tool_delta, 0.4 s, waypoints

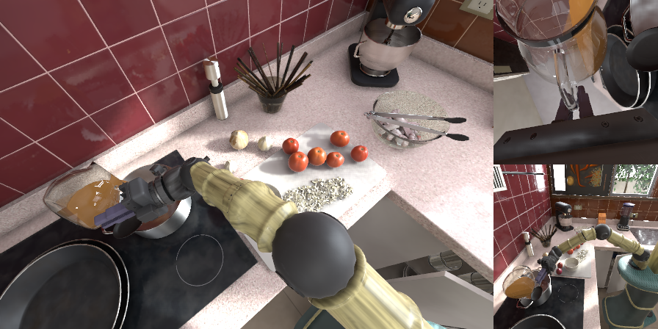R -340 458 147, -90 9 -44, 11 99 -1, 11. Camera 1602, -5 85 52, 100 6 0

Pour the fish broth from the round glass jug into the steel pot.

R502490496509499504490
